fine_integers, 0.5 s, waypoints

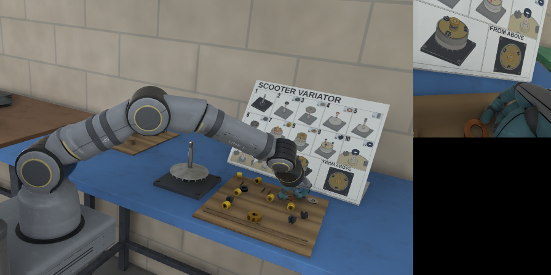R 453 -467 4, 26 27 -93, 72 -69 0, 13, tips 15 21 91, 15 56 92, 5 37 59. Base. Camera -437 -614 456, 86 40 -32, 45 -89 9
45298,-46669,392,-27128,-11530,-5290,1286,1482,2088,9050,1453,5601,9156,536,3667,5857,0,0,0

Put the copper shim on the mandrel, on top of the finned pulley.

44603,-44165,4025,-26619,-12382,-5194,0,1452,2280,8909,1534,5166,8990,537,3669,5480,10,-20,3
